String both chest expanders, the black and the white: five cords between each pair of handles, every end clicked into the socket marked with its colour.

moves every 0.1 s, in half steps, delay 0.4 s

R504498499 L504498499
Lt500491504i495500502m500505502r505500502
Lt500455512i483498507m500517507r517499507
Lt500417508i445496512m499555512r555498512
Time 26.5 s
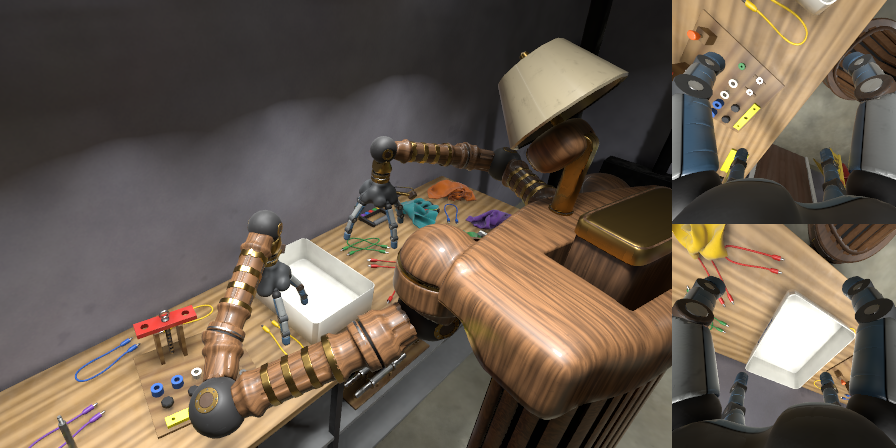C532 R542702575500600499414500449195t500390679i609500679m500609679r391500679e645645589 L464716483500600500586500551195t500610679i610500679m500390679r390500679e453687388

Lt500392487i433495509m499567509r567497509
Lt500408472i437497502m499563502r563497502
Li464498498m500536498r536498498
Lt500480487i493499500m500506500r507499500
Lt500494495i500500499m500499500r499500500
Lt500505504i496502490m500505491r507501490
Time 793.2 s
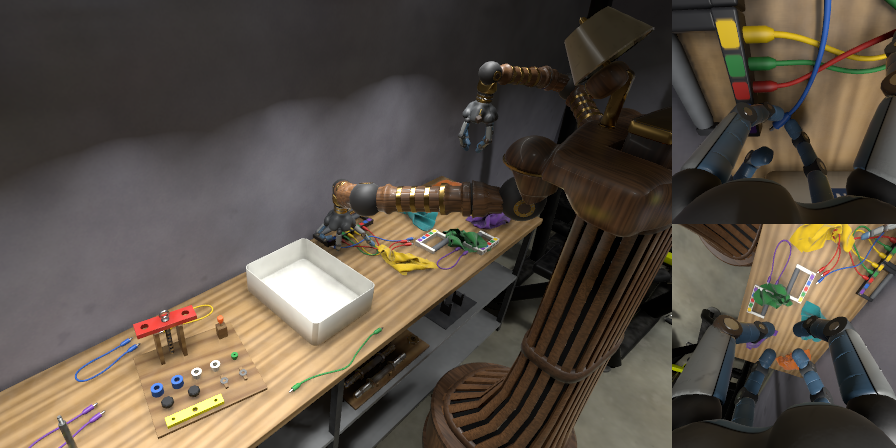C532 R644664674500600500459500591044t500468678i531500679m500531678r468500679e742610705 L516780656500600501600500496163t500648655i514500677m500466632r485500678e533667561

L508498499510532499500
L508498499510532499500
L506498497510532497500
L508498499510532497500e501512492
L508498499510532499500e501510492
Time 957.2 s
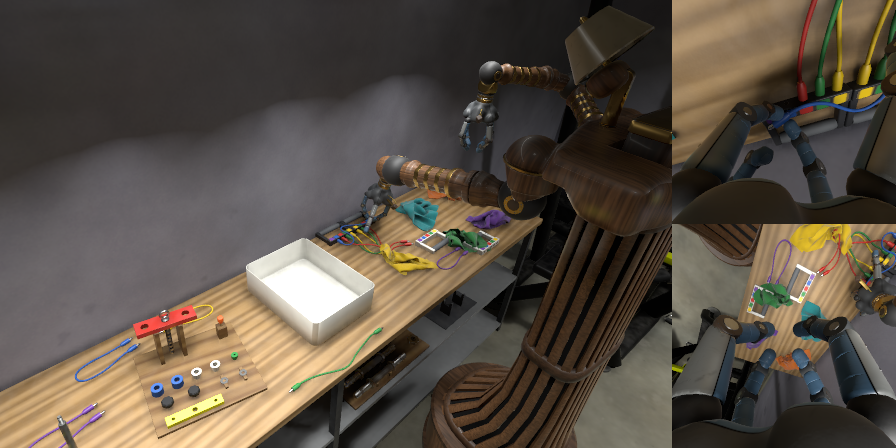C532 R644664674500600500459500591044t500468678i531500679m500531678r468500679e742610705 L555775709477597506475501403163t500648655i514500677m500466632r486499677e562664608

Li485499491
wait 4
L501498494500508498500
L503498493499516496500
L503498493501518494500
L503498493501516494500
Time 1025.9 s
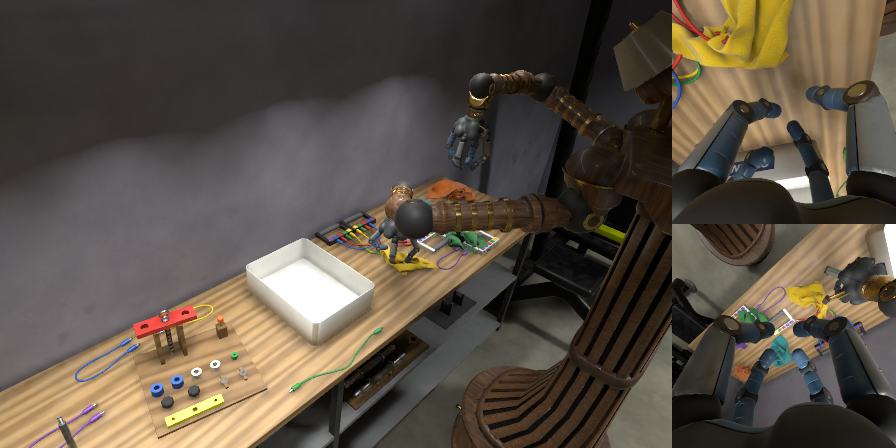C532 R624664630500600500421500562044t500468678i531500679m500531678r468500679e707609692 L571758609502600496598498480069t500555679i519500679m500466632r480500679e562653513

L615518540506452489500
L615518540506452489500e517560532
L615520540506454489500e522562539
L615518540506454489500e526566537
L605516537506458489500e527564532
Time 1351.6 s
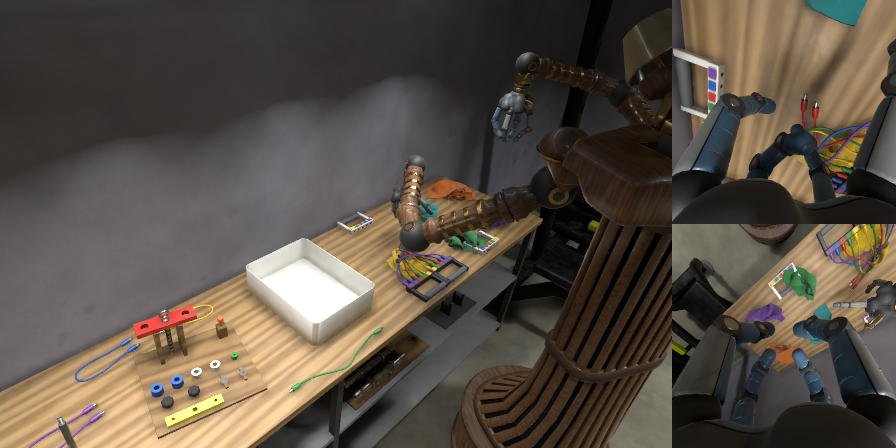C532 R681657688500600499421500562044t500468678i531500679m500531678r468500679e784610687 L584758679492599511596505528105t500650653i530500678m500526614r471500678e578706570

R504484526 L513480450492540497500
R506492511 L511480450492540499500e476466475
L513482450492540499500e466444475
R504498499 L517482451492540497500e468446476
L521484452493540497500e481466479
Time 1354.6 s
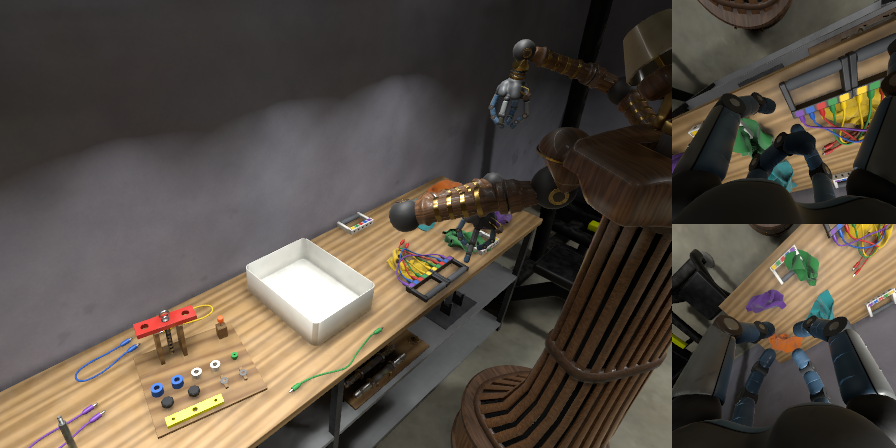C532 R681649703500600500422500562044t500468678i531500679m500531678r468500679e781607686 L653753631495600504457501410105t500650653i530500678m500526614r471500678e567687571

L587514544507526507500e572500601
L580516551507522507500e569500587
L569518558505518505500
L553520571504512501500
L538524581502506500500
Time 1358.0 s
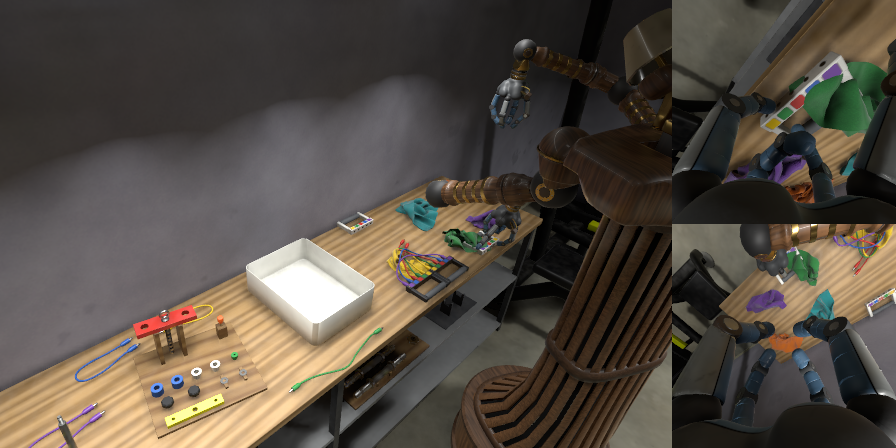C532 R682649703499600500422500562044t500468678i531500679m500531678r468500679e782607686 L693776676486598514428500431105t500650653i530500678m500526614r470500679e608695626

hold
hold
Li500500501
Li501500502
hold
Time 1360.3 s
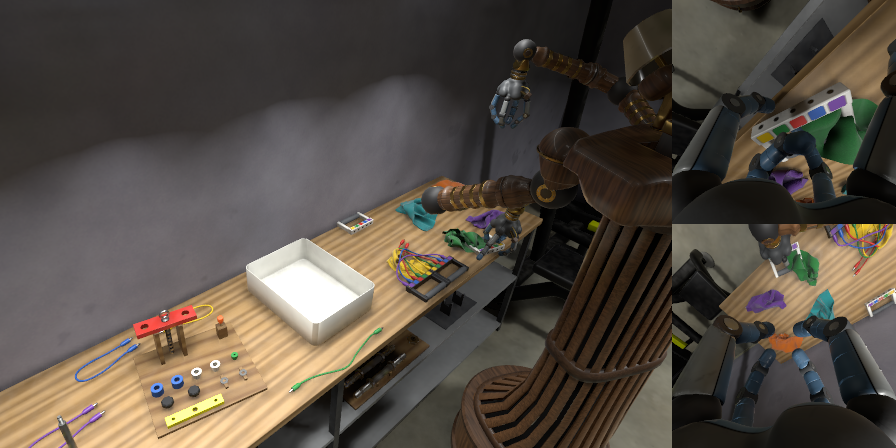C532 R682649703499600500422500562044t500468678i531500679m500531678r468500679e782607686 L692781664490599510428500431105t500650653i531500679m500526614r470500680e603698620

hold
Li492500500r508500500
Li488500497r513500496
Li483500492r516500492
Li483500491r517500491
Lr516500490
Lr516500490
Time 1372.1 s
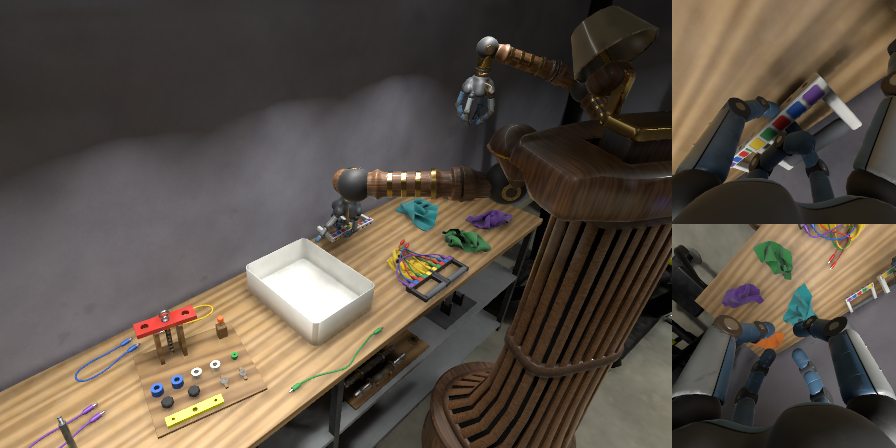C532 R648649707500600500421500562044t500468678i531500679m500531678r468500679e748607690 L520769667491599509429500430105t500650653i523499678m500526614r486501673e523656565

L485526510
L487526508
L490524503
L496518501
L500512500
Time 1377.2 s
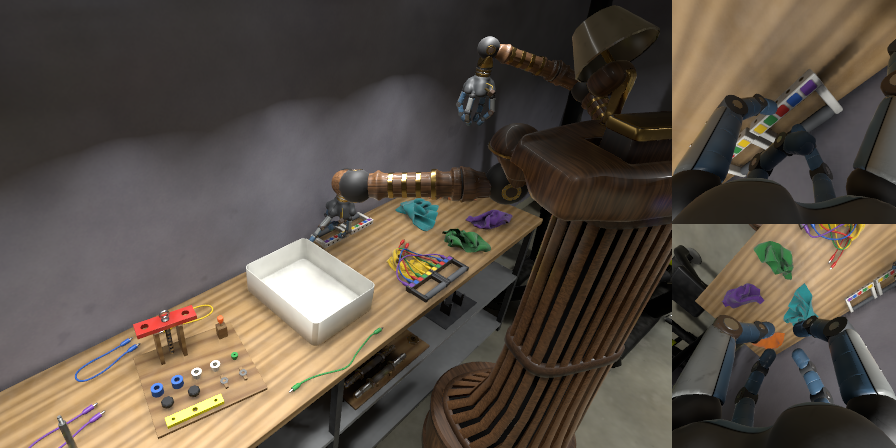C532 R648649707500600500421500562044t500468678i531500679m500531678r468500679e748607690 L514771671490599509429499430105t500650653i527500679m500526614r470500678e524659568

Le501502508
L502498498
hold
hold
hold
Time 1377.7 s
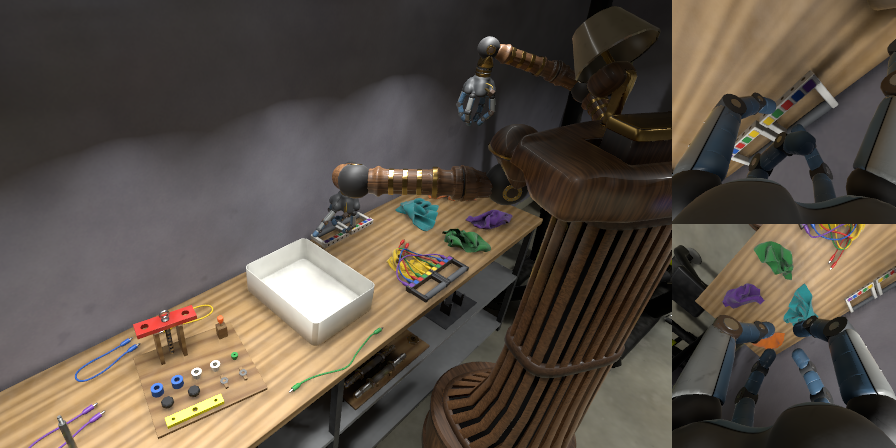C532 R648649707500600500421500562044t500468678i531500679m500531678r468500679e748607690 L517763668490599509429499430105t500650653i529500679m500526614r470500678e523653564

hold
hold
L510488501
L520476501
L535458501
L549440503
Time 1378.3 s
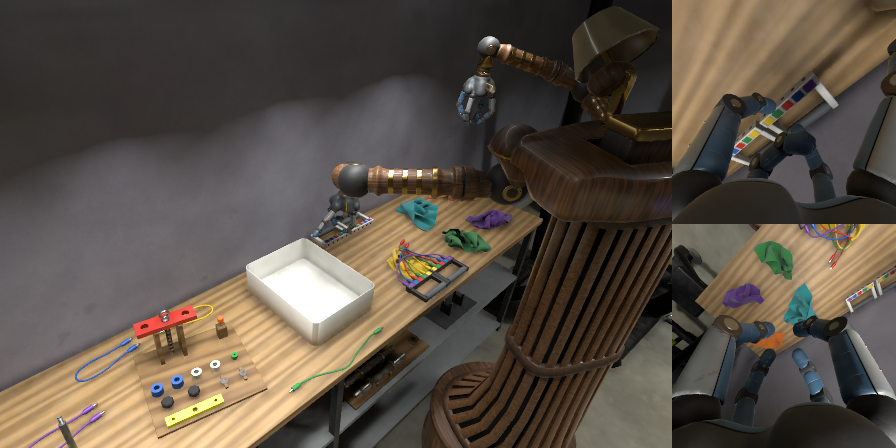C532 R648649707499600500421500562044t500468678i531500679m500531678r468500679e748607690 L517763668490599509429499430105t500650653i529500679m500526614r470500678e523653564

L563422505
L574412505e500452514
L576408507e503444520
L576410505e505446523
L567420504
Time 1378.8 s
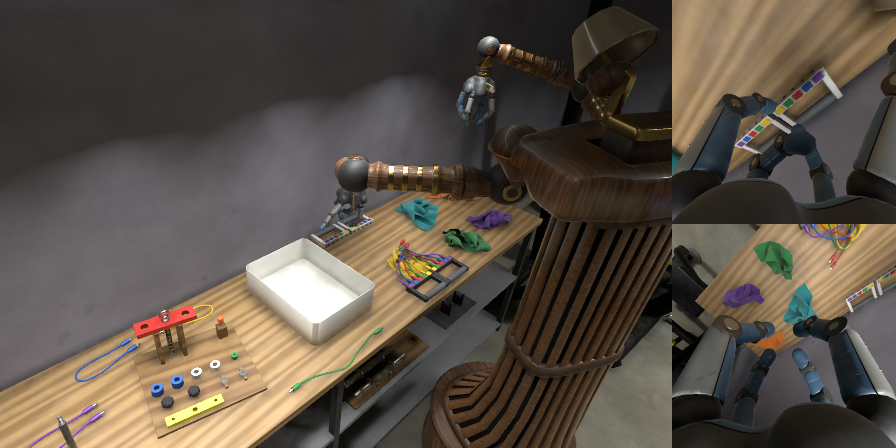C532 R648649707500600500421500562044t500468678i531500679m500531678r468500679e748607690 L526753669490599509429499429105t500650653i529500679m500526614r470500678e522648564

L557432506
L541454504
L524472500
L512486500
hold
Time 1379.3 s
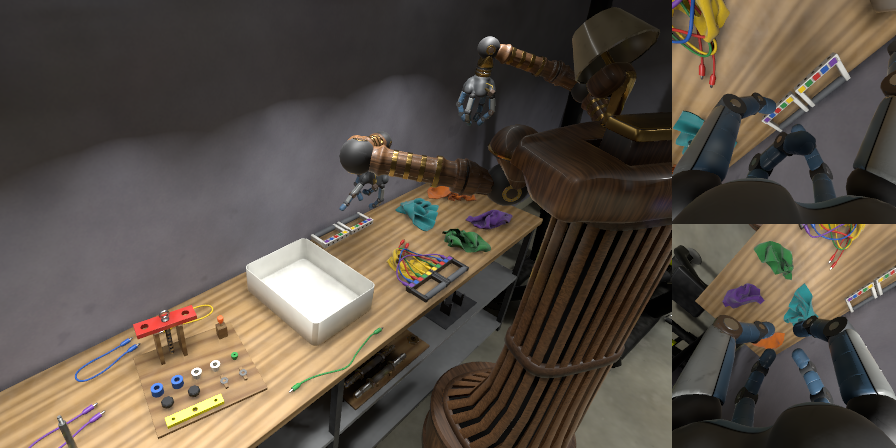C532 R648649707500600500421500562044t500468678i531500679m500531678r468500679e748607690 L545730670489599509429499429105t500650653i529500679m500526614r470500678e523634566

hold
hold
B499502500
B497506500
B494511499
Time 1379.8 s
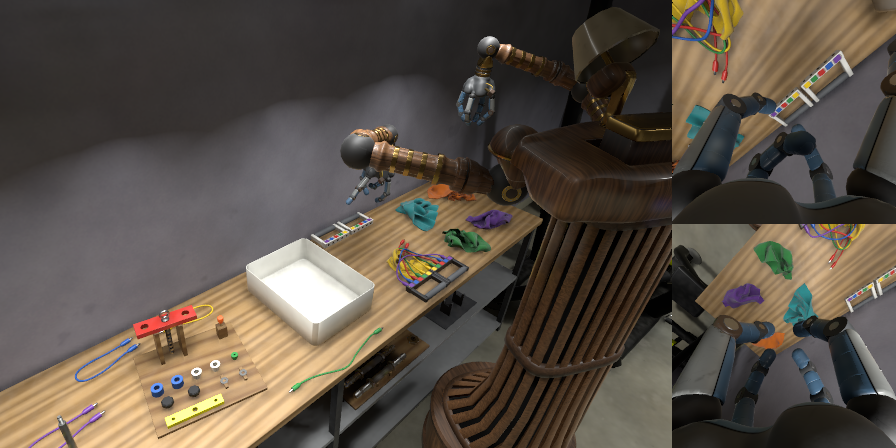C532 R648649707500600500421500562044t500468678i531500679m500531678r468500679e748607690 L549724671490599509429499430105t500650653i529500679m500526614r470500678e524630568

B490517499
B486524499
B483530498
B481534498
B478539498
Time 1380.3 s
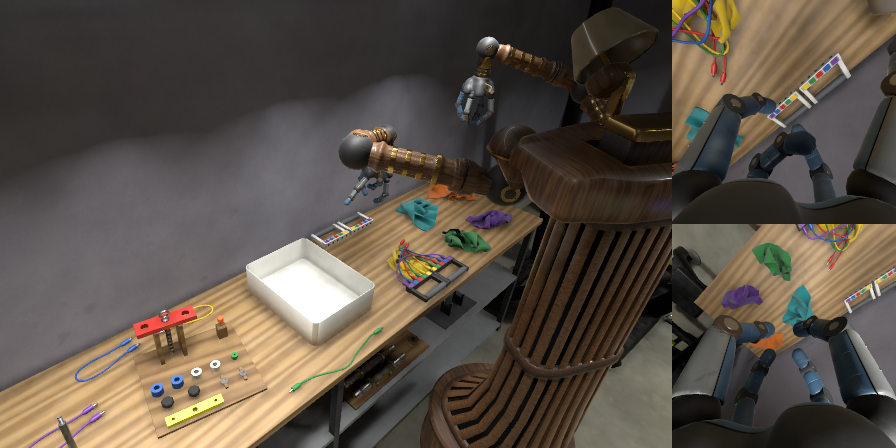C532 R646649704499600500422500562044t500468678i531500679m500531678r468500679e746607688 L547724669490599509429499430105t500650653i529500679m500526614r470500678e522630566

B476543497
B474547497
B471550497
B469554497
B469556497
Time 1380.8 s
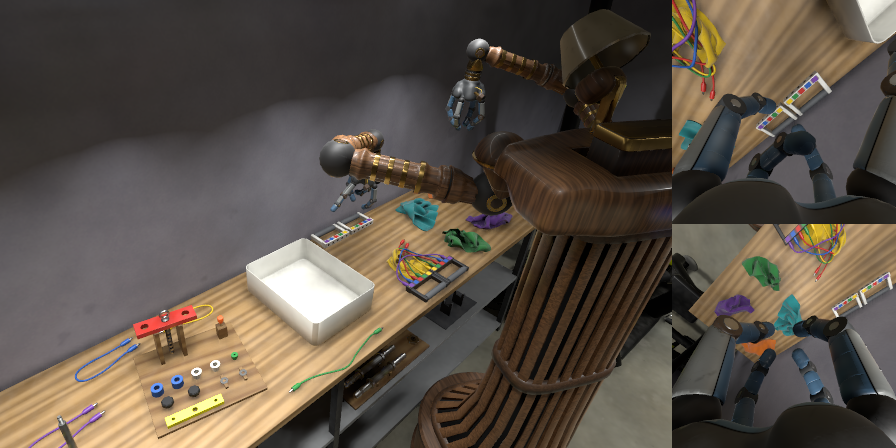C532 R632649689499600500422500563044t500468678i531500679m500531678r468500679e733607674 L533724654490599509428499430105t500650653i529500679m500526614r470500678e508630553

B468558497
B467559497
L504498499 B466559496
B466559496
B467558497
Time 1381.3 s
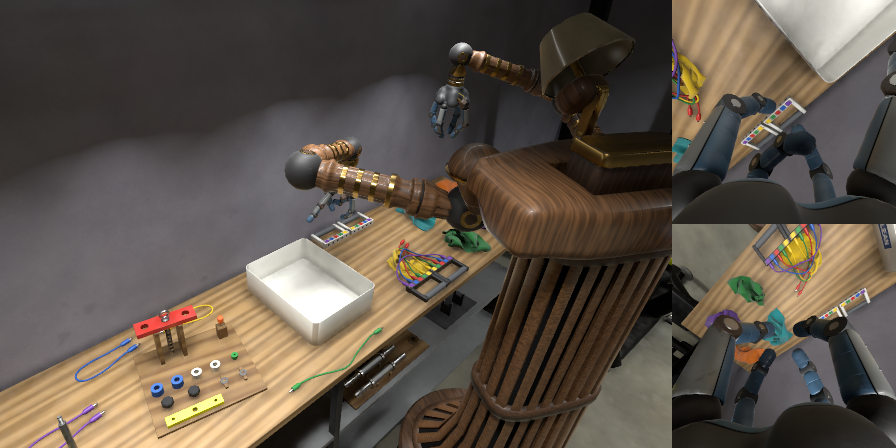C532 R610649665499600500423500564044t500468678i531500679m500531678r468500679e712607650 L510724632490599509428499431105t500650653i529500679m500526614r470500678e485630532

B468557497
B469555497
B471552497
B472549497
B474546497
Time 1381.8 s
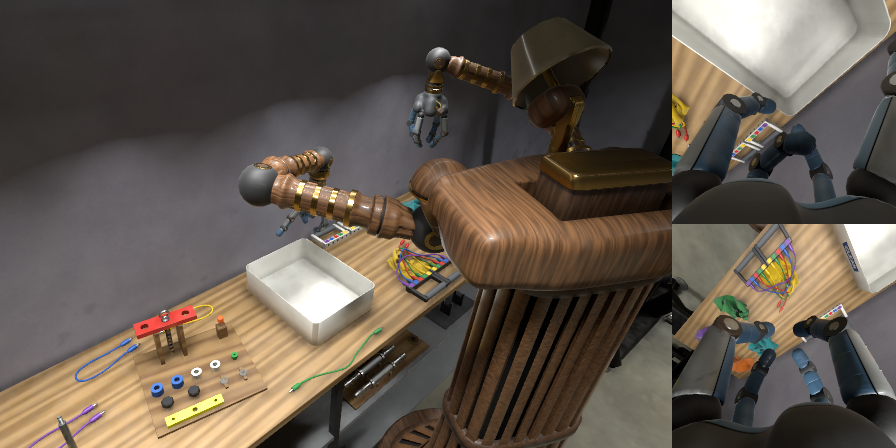C532 R585649640499600500424500565044t500468678i531500679m500531678r468500679e687607623 L485724608491599509427499432105t500650653i529500679m500526614r470500678e458630508

B477541497
B480536498
B482532498
B485527498
B488521499
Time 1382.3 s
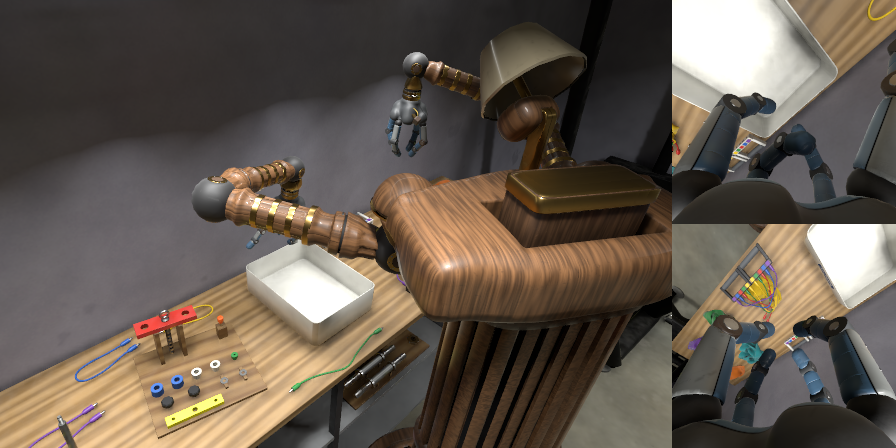C532 R564649619500600500424500565044t500468678i531500679m500531678r468500679e665607599 L464724587491599509426500433105t500650653i529500679m500526614r470500678e435630488

B491515500
B495509500
hold
hold
hold
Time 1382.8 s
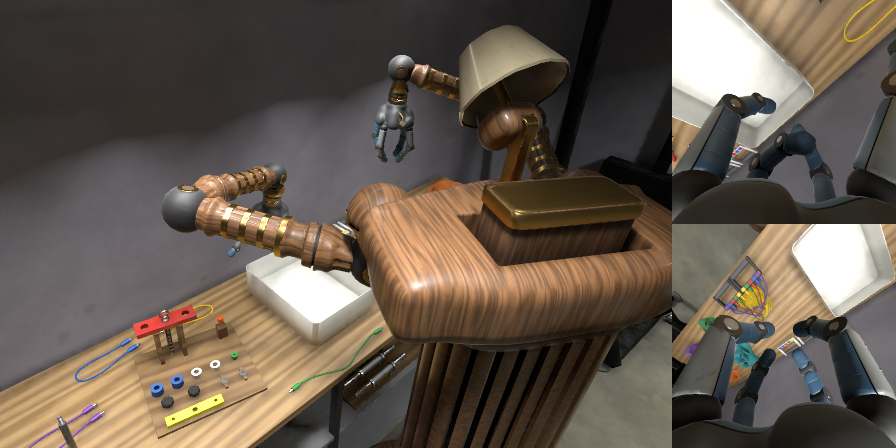C532 R552649607500600500425500566044t500468678i531500679m500531678r468500679e652607586 L451724576491599510425500433105t500650653i529500679m500526614r470500678e421630476

hold
hold
hold
hold
hold
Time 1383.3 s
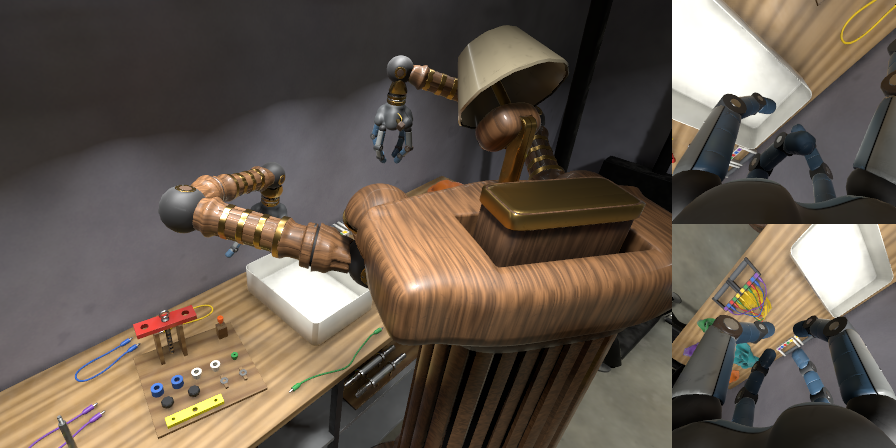C532 R552650607499600500425500566044t500468678i531500679m500531678r468500679e650607584 L451724576491599509425499433105t500650653i529500679m500526614r470500678e420630475

hold
Lt500479518i499500487m500485510r502500487
Lt500437536i503500459m500457519r498500459
R501498496 Lt500395535i506500457m500446517r495500457
Lt500379509i508500470m500458511
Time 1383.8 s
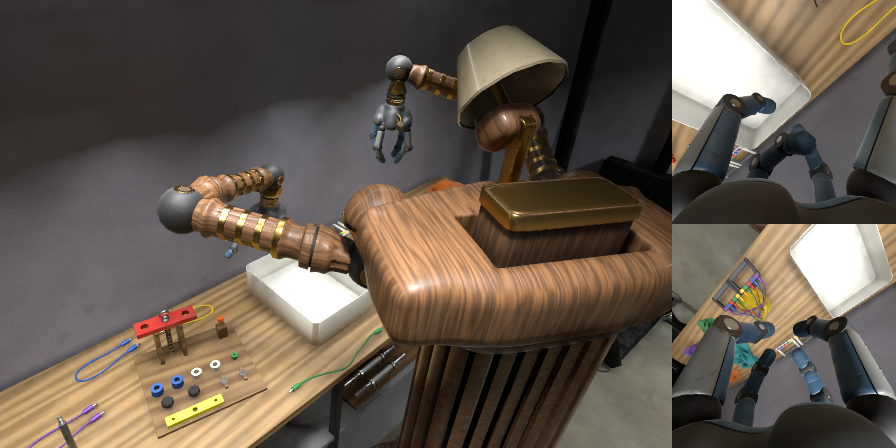C532 R551649606500600500425500566044t500468678i531500679m500531678r468500679e650607584 L450724575491599509425499433105t500650653i529500679m500526614r470500678e419630474

Lt500416494i506500493m500475504r495500490
Lt500458489i503500497m500490501r497500497
Lt500487495m500495500
Lt500491496
R504498497 Lt500494497
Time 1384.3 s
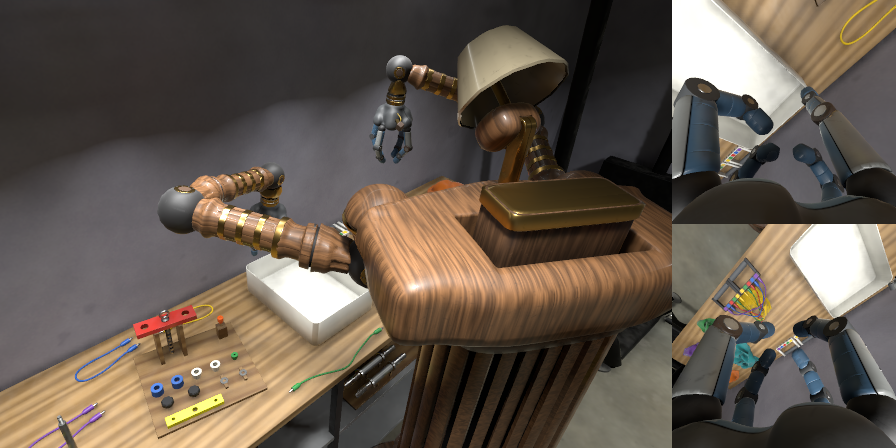C532 R551649606500600500425500566044t500468678i531500679m500531678r468500679e650607584 L450724576491599510425500433036t500529689i532500634m500474632r468500634e419630474

Lt500513504i493500502m500499500r507500502
Lt500514505
Lt500515505i503500506r498500506
Lt500511502i510500508r490500508
Lt500517503i510500508r490500508
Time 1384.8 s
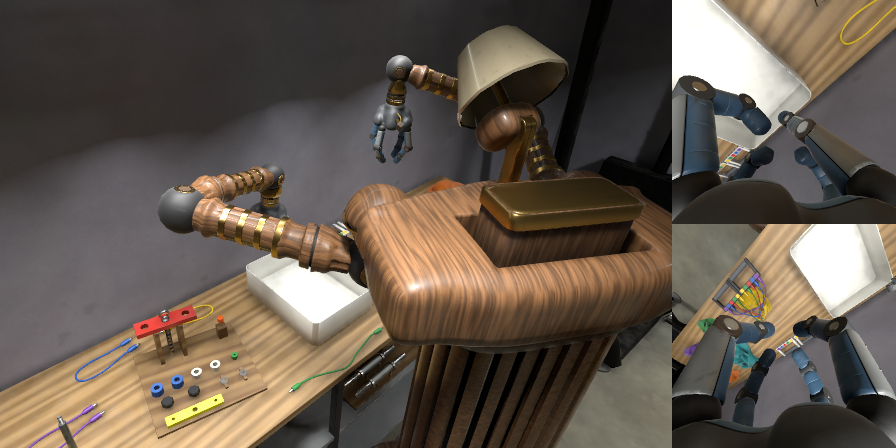C532 R551649606499600500425500566044t500468678i531500679m500531678r468500679e650607584 L451724576491599509425499433015t500501679i534500632m500466632r466500632e419630474

Lt500523505i507500507r492500507
Lt500528504i504500506r495500506
Lt500528503i504500505r496500505
Lt500527501i503500505r497500505
Lt500528499i503500505r497500505
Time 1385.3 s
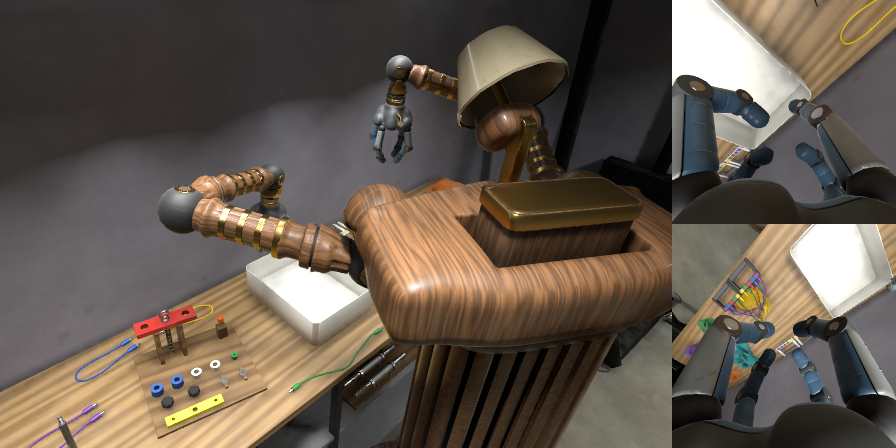C532 R551649606499600500425500566044t500468678i531500679m500531678r468500679e650607584 L450724576491599509425499433042t500527687i538500642m500466632r462500642e419630474

Lt500527497i503500505r497500505
Lt500526495i503500505r497500505
Lt500526493i503500505r497500505
Lt500523492i493500503r507500503
Lt500529489i493500503r507500503
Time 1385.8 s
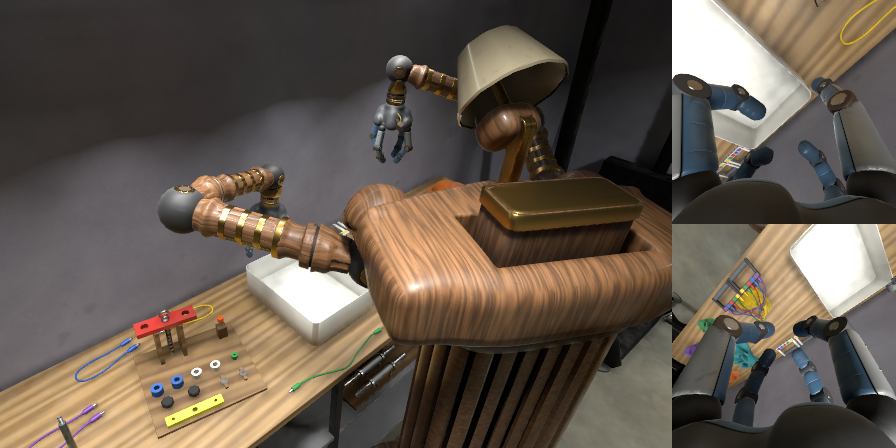C532 R551649606499600500425500566044t500468678i531500679m500531678r468500679e650607584 L450724576491599509425499433086t500572690i544500651m500466632r456500650e419630474

Lt500528487i493500503r507500503
Lt500527485i493500503r507500503
Lt500525483i493500502r507500502
Lt500521484i493500502r507500502
Li493500502r507500502
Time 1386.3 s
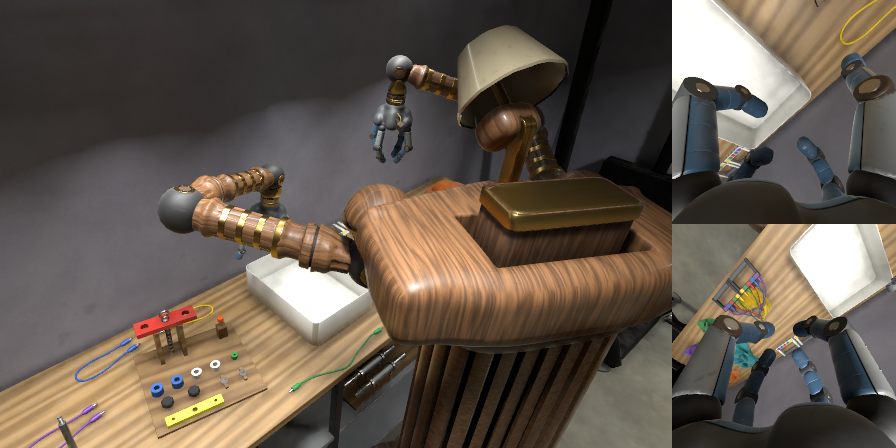C532 R551649606499600500425500566044t500468678i531500679m500531678r468500679e650607584 L450724576491599509425499433129t500614678i541500657m500466632r460500657e419630474

Li493500502r507500502
Li492500502r508500502
Li492500501r508500501
Li492500501r508500501
Li492500501r508500501
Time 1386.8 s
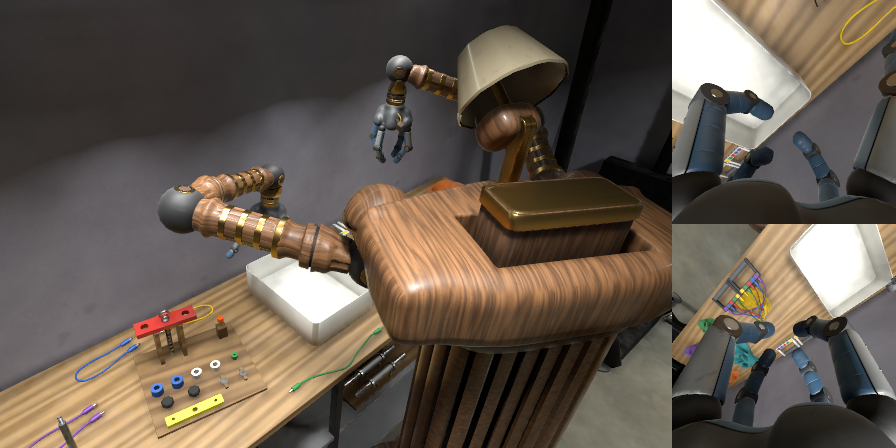C532 R551649606499600500425500566044t500468678i531500679m500531678r468500679e650607584 L450724576491599509425499433162t500647656i531500661m500466632r469500661e419630474

Li492500501r508500501
L499498496500498500500i492500501r508500501
L493504491500490500500i492500500r508500500
L482510485500476500500i492500500r508500500
L462520475502458498500i492500500r508500500
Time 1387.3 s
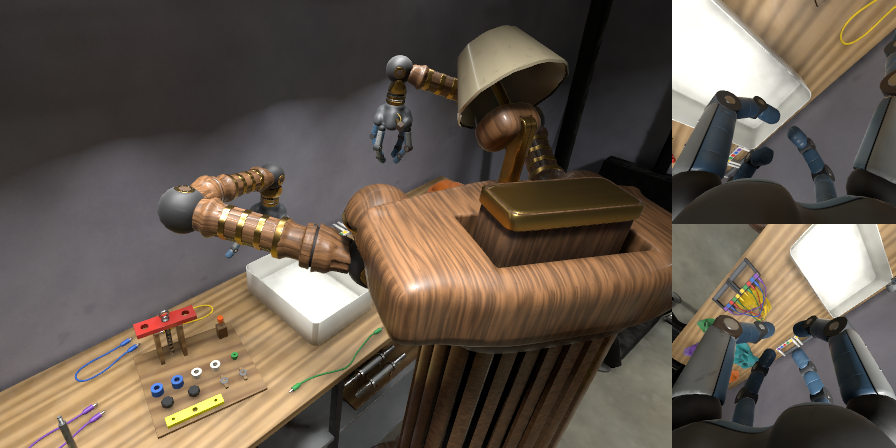C532 R551649606499600500425500566044t500468678i531500679m500531678r468500679e650607584 L450724576491599509425499433163t500648655i520500664m500466632r480500663e419630474

L447530467501442496500i495500501r505500501e492524473
L436534461501432496500i499500503r501500503e494522475
L431536460502426498500i501500504r499500504e493526469
L431538458502426498500i502500504r498500504e496532470
Re494504501 L431536460502426498500i503500504r497500504e496530472
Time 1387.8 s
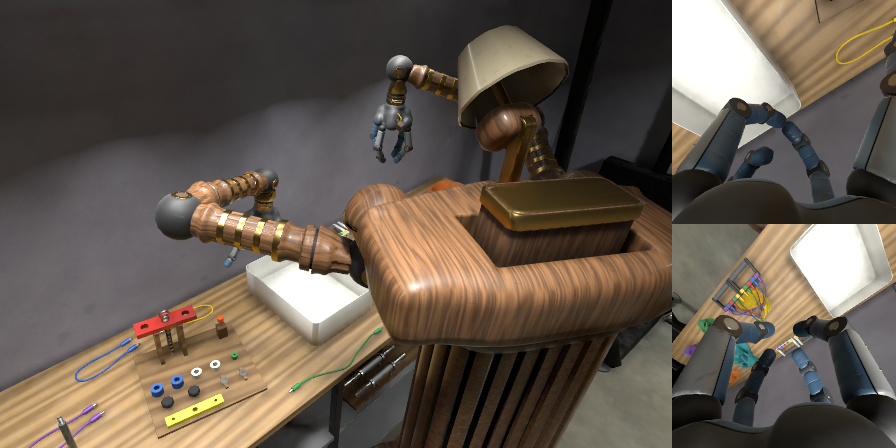C532 R551649606499600500425500566044t500468678i531500679m500531678r468500679e650607584 L444728571490599507444501417163t500648655i509500665m500466632r491500665e419632471

L431536458502426498500i504500505r496500505e496532474
L431536458502426498500i504500504r496500504e496530476
L433540457501426496500i504500504r496500504e498534476
L431536460501426496500i505500504r495500504
L431536458500426498500i505500504r495500504
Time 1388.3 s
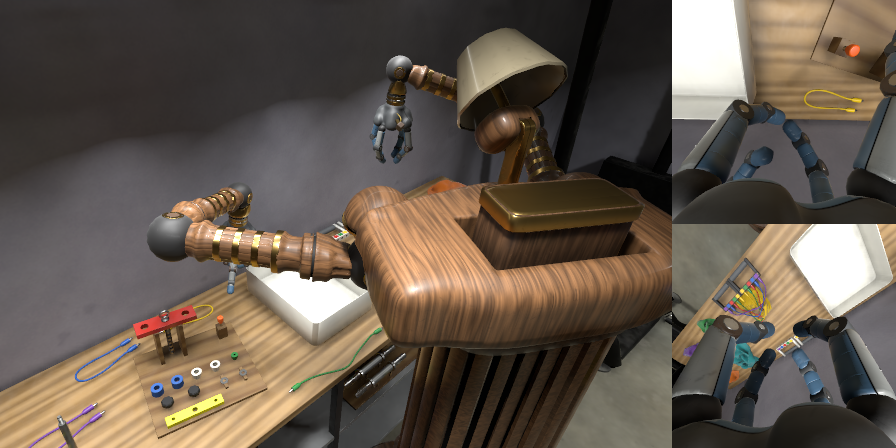C532 R551649606499600500425500566044t500468678i531500679m500531678r468500679e650607584 L422740559491600501520503402163t500648655i512500672m500466632r488500672e416641458

L431536458500426498500r496500503e502536484
L431536458502428500500r498500502e502530484
L433536457504428499500i501500501e503534479
L431536458504426499500e504534483
L431534458504426499500
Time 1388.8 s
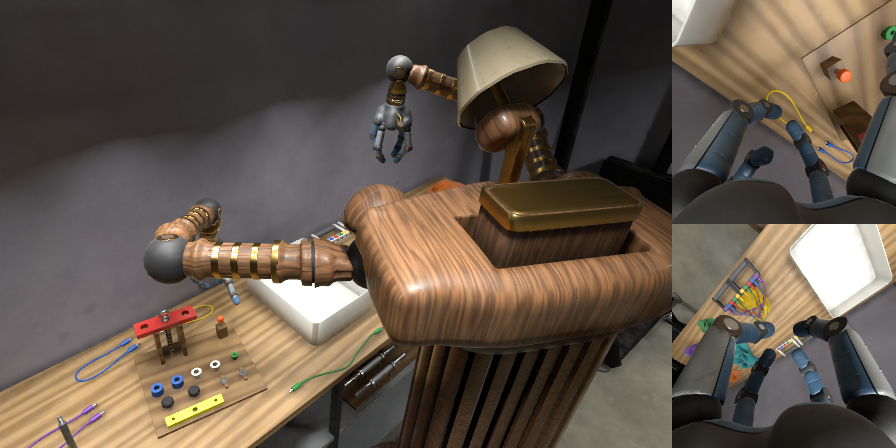C532 R551649606499600500425500566044t500468678i531500679m500531678r468500679e650607584 L404750549496600496576501435163t500648655i519500678m500466632r482500677e416648452

L431534456502426502500
L433534457503428504500e505534493
L438532461505432503500e505528493
L444528464505440503500e504526497
L460518474502456502500e504518501
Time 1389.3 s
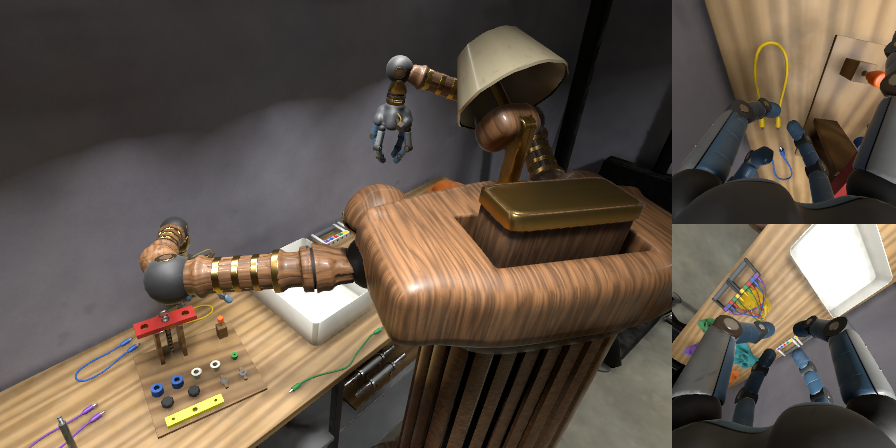C532 R551649606499600500425500566044t500468678i531500679m500531678r468500679e650607584 L382762536501600497600500509163t500648655i520500679m500466632r480500679e417659444

L477508483502474502500
L491502493500490502500
L499498496500498502500
L504496499
hold
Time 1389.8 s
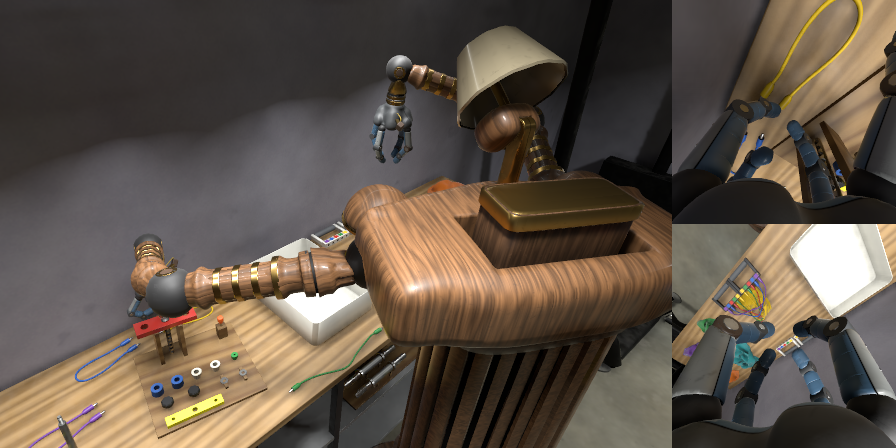C532 R551649606499600500425500566044t500468678i531500679m500531678r468500679e650607584 L369769528501600500583499555163t500648655i520500679m500466632r480500679e419665442

hold
hold
hold
L506508501
L510520502500498500500
L515530504500496500500
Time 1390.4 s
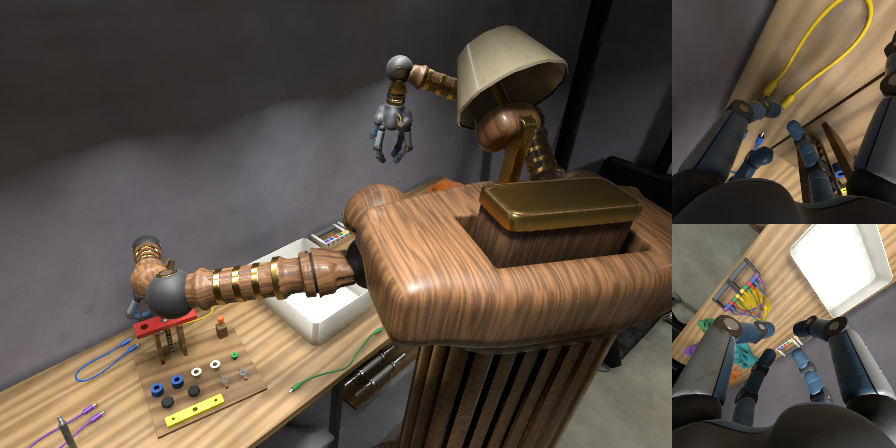C532 R551649606499600500425500566044t500468678i531500679m500531678r468500679e650607584 L368770528500600500583500556163t500648655i520500679m500466632r480500679e419665442

L515536504
L512538502500498502500
L506532501
L504520499
L502510500e500504516
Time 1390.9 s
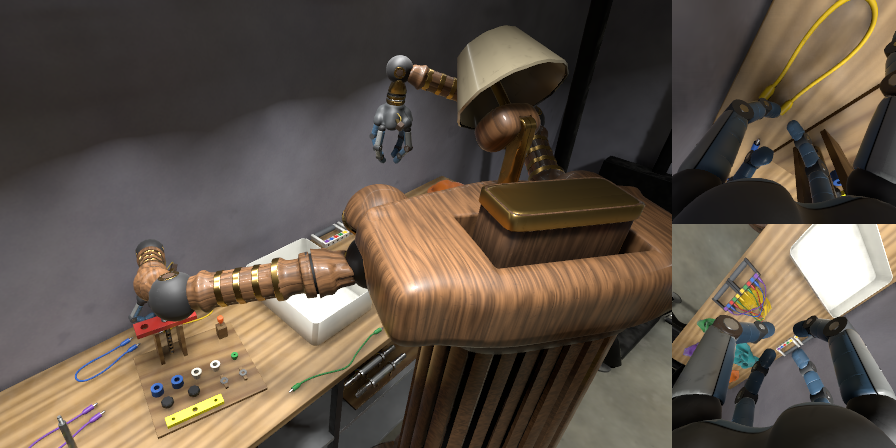C532 R551649606499600500425500566044t500468678i531500679m500531678r468500679e650607584 L370775529500600500582500558163t500648655i520500679m500466632r480500679e419667443

hold
hold
Li501499501
Lr499499501
Li502499501
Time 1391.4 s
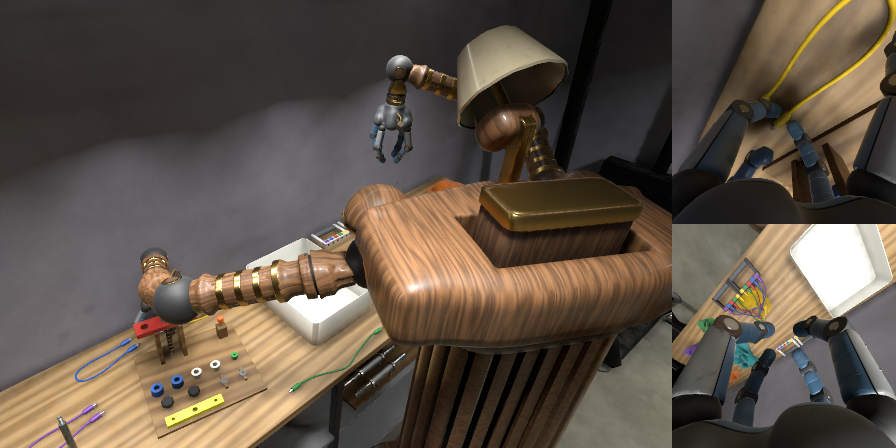C532 R551649606499600500425500566044t500468678i531500679m500531678r468500679e650607584 L371782529500600500581500558163t500648655i519500679m500466632r480500679e420672445

L504500497
Li503499501
Li503499501
Lr498499501
Li503500501r497500501
Li492500499r508500499
